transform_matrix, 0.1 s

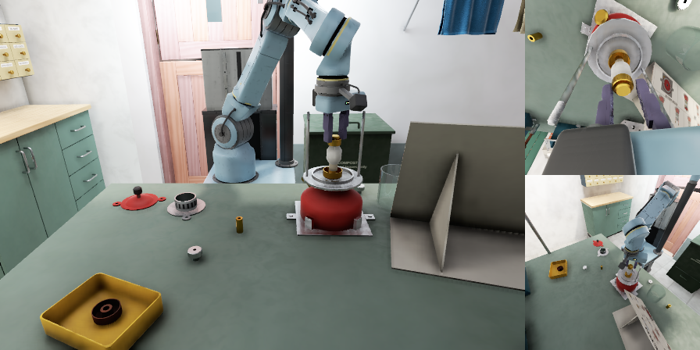R 488 274 202, 0 1 -100, -59 81 0, 30. Base. Camera 1184 180 405, -92 -7 -39, -6 100 -3
matrix: -0.810 -0.586 0.004 0.488 -0.586 0.810 0.007 0.274 -0.007 0.003 -1.000 0.202; gripper: 0.030
base: 0.000 0.000 0.000

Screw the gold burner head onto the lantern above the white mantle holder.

matrix: -0.813 -0.583 0.004 0.488 -0.583 0.813 0.007 0.274 -0.007 0.003 -1.000 0.202; gripper: 0.042
